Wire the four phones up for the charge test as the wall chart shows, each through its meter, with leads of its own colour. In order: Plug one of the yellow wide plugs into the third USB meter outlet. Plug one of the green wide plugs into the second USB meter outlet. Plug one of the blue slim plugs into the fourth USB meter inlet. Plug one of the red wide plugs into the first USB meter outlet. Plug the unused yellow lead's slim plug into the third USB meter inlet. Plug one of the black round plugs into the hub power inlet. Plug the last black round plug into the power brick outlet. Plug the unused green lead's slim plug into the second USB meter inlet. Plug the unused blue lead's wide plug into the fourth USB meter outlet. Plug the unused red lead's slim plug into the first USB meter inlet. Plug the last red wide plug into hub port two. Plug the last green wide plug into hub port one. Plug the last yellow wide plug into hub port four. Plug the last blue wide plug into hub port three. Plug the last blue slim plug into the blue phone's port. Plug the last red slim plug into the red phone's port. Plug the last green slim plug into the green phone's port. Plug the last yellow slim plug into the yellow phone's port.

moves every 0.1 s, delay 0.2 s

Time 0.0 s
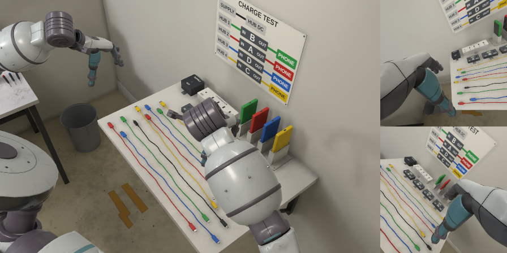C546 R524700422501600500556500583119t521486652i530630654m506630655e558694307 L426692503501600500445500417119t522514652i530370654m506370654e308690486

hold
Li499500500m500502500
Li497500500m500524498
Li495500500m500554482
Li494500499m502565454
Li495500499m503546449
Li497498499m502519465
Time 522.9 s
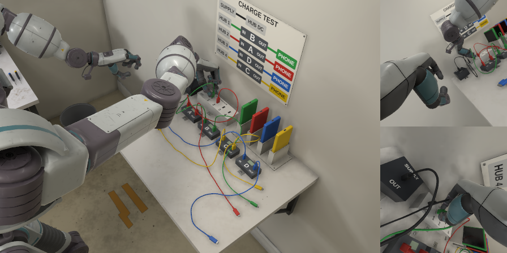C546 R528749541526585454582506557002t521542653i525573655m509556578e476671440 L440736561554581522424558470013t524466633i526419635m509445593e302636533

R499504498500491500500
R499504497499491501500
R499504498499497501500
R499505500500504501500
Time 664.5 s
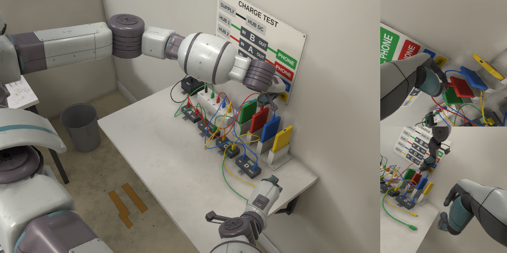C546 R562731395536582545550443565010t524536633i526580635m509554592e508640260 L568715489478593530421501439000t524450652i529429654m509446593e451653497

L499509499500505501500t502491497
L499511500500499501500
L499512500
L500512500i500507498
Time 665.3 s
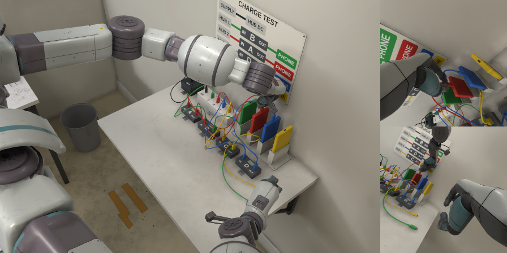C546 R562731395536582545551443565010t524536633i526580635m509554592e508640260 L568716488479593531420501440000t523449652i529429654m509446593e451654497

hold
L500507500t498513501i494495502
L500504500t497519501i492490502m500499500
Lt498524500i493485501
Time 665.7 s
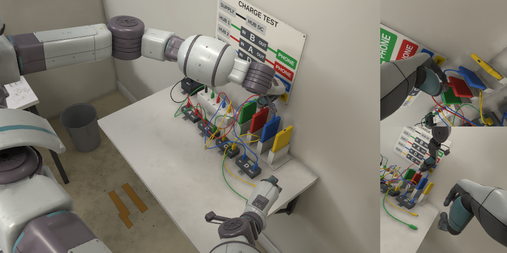C546 R562732395536582545551443565010t524536633i526580635m509554592e508641260 L568716488479593530420501440000t523451653i527428654m509446593e451654497

Lt499513500i495487499
L500497500t500503500
Lt501497500
Li498500499
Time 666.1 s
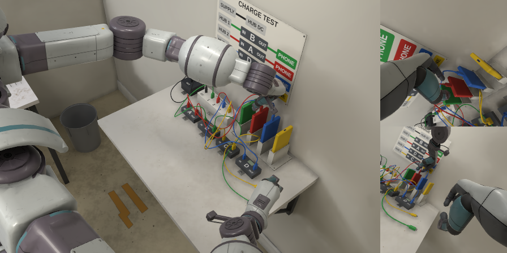C546 R563731395536582545550443564010t524536633i526580635m509554592e508640260 L568717488478593530420501440023t521472653i522412655m509445593e451654497

L500501501i500504499
Li500505500
L500499500i500504500
L502493497i500502500
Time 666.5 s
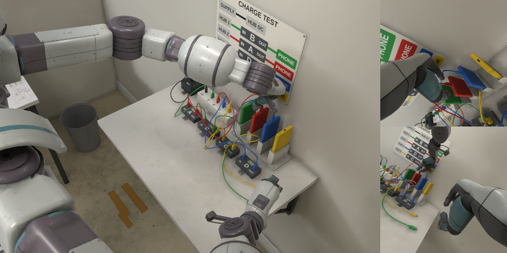C546 R563731395536582545550443565010t524536633i526580635m509554592e508640260 L568716488478593530420501440019t521469653i522413655m509445593e451654497

L504484493
L506473486e508484493
L504466480499499500500e508480493
L492469474497499498500e499486505
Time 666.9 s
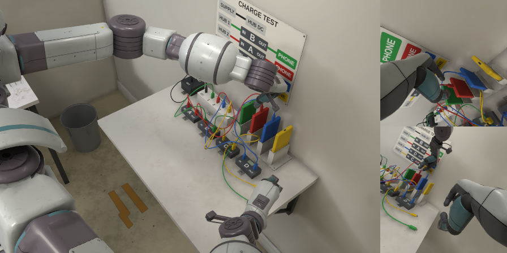C546 R562731395536582545550443565010t524536633i526580635m509554592e508640260 L569710486478593530420501440018t521469653i523415655m509445593e453651496

L476478471494500496500e487497518
L462490471492500495500e477508529
L455494473491500494500e472511531
L452502473490500494500e470518530
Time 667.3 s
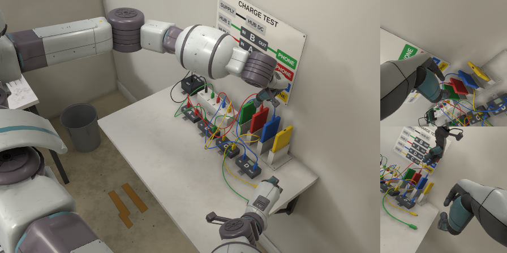C546 R563732395536582545551443564010t524536633i526580635m509554592e508640260 L564701475482595525420501440018t521469653i523415655m509445593e451648498

L453501472490500494500e469518527
L453501471490500494500e470518523
L453502472490499494500e471519520
L456502474490499495500e474519517
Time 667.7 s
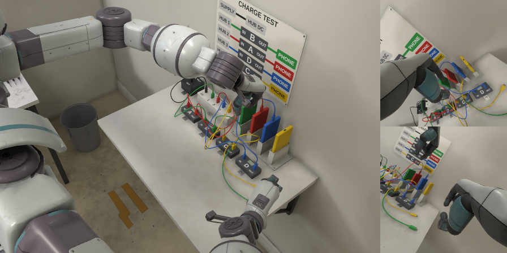C546 R562731395536582545550443565010t524536633i526580635m509554592e508640260 L546700463493599513420502440018t521469653i523415655m509445593e439653510

L462501478491500496500e478517514
L476501486494500498500e486511508
hold
hold
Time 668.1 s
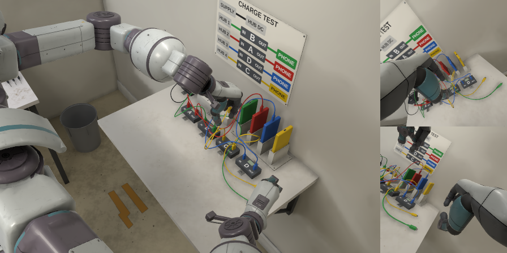C546 R562731395536582545550443565010t524536633i526580635m509554592e508640260 L530700453501600501420502440018t521469653i523415655m509445593e429660518

hold
hold
hold
hold
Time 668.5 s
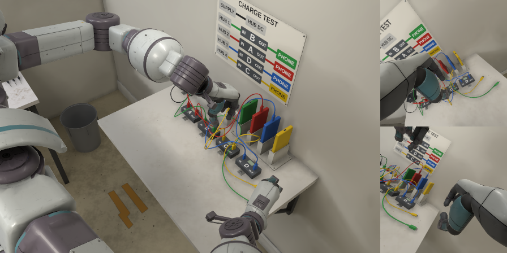C546 R563732395536582545551443565010t524536633i526580635m509554592e508640260 L529700452501600500420501439018t521469653i523415655m509445593e427661518

L499501500
hold
hold
hold
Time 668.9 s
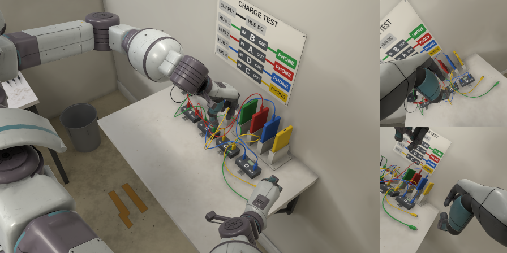C546 R562731395536582545551443565010t524536633i526580635m509554592e508640260 L529700452501600500420501439018t521469653i523415655m509445593e427661518

R500510506495500504500t500501500i500498500 L501505499494496500500i500501500
R500519512489501508500t500501499i500498499 L502511497488492500500t500496500i501504500
R500524517486501511500t500504498i500496498m500500498 L503515497484490500500
R500523517486500511500t500499500i500499500m500500501 L503514498484490500500t500499500i500501500
